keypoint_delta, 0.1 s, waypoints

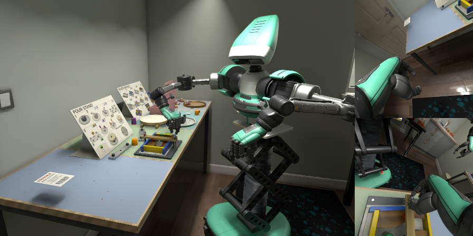R -18 443 1216, 0 100 -1, 76 -1 -65, 6, tips 15 32 124, 15 64 125, 7 44 74, -10 40 66, -21 39 59. L 214 371 734, 0 100 1, 100 0 5, 19, tips 15 -23 124, 15 -71 126, 6 -43 74, -10 -40 66, -21 -39 59. Base. Camera 546, 0 29 96, 100 0 0

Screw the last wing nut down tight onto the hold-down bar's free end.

R501500497494499499507499502t499498500i500500500r500500500l500500501 L501500500503500501494499499t500500500i501501500m500500500r500500500l500500500 B500500500
